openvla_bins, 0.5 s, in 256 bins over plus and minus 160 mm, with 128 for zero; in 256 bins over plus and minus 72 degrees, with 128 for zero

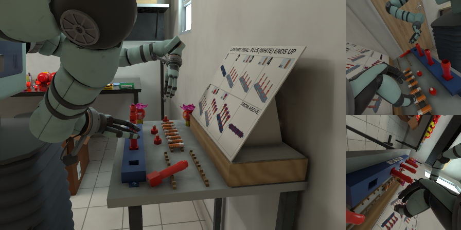R -98 49 619, 90 32 28, -19 -28 94, 14, tips 12 26 104, 17 53 105, 3 53 105. L -21 -83 920, -23 95 21, -27 -27 93, 39, tips 13 -14 104, 18 -66 105, 3 -66 105. Base. Camera 1107, 0 -96 -28

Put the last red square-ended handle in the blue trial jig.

173 149 133 116 108 161 93 128 126 128 128 129 128 128 129 128 128 128 128 128 128 128 126 128 128 128 128 128 128 128 128 128 128 128 128
